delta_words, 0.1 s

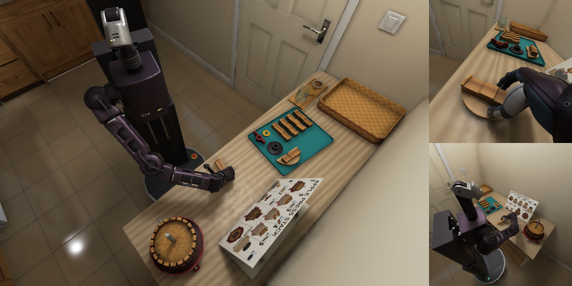R 27 1037 478, -19 91 38, 89 0 45, 44, tips 13 11 104, 20 68 105, 6 67 105, -8 34 55, -18 33 50. Base. Camera 1066, -2 85 53, 100 2 0

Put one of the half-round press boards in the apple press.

R left 1 down 2 tipaway 0 close 14t500512500i500488500m500489501r500500500l501500499 B500500500
